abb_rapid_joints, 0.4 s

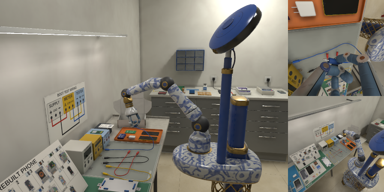R joints 19 37 7 76 3 85 -159, 519 -90 153, -27 19 -94, -78 53 33, 19, tips 0 29 102, 11 3 133, -12 3 133. Torso joints 536. Base. Camera 115 1413 771, 21 -95 -24, -98 -21 -2
MoveAbsJ [18.9,37.3,6.9,75.8,2.9,85.0,-159.4], vmax, fine, tool0;
g_MoveTo 19.0;
Set_thumb [0.0,28.5,101.8];
Set_index [11.4,2.5,133.4];
Set_middle [-12.0,3.1,133.2];
Set_torso [536.2];
Set_base [0.0,0.0,0.0];

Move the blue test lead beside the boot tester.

MoveAbsJ [16.5,51.6,8.3,70.4,-0.8,77.9,-162.6], vmax, fine, tool0;
g_MoveTo 4.5;
Set_thumb [0.0,28.6,101.7];
Set_index [-0.1,1.5,127.2];
Set_middle [-0.8,1.6,126.6];
